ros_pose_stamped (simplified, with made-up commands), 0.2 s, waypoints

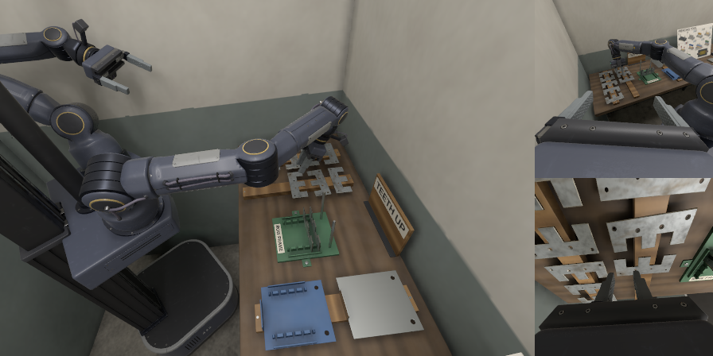R 575 -314 918, -34 25 -91, -60 -80 0, 33. L 264 61 1241, 53 -73 -43, -84 -53 -14, 110. Base. Camera 95 -754 1508, 42 57 -70, 75 -66 -8
right_pose: {position: {x: 0.5749, y: -0.3143, z: 0.9180}, orientation: {x: -0.927, y: 0.308, z: 0.203, w: 0.065}}
right_gripper: {position: 0.0329}
left_pose: {position: {x: 0.2640, y: 0.0609, z: 1.2409}, orientation: {x: 0.720, y: -0.441, z: 0.494, w: 0.208}}
left_gripper: {position: 0.1100}
base: {forward: 0.0000, left: 0.0000, turn_left: 0.000}

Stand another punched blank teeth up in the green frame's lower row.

right_pose: {position: {x: 0.5806, y: -0.3116, z: 0.9140}, orientation: {x: -0.927, y: 0.308, z: 0.204, w: 0.064}}
left_pose: {position: {x: 0.2637, y: 0.0611, z: 1.2409}, orientation: {x: 0.719, y: -0.441, z: 0.495, w: 0.208}}
base: {forward: 0.0000, left: -0.0001, turn_left: 0.000}
